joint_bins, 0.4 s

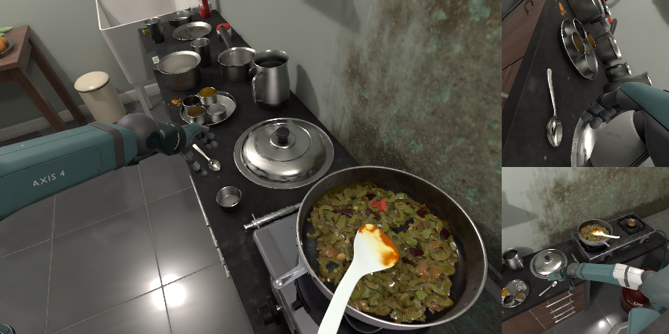R joints -83 33 82 21 -28, 142 687 72, 31 15 -94, -27 96 7, 71, tips 15 4 124, 21 90 126, 4 90 125. Torso joints 477. Camera 482 286 589, -32 58 -74, 92 38 -10

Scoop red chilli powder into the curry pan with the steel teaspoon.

120 160 70 171 180 190 128 128 128 128 128 128 128 128 128 128
